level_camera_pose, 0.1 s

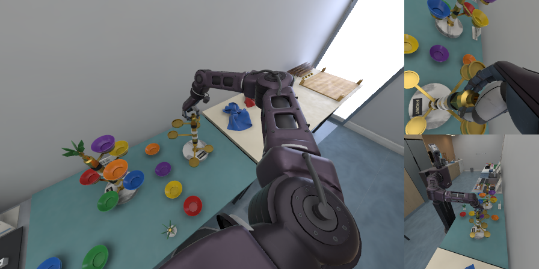R -45 451 496, 22 97 1, -97 22 -4, 25, tips 12 19 104, 20 56 105, 5 58 104, -8 34 50, -18 33 45. Base. Head -36 49. Camera 759, 0 76 65, 100 0 0
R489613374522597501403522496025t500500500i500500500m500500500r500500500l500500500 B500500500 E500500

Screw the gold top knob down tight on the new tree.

R488613374519597489414522546010t502513497i500497499m500497499r500500498l500501498
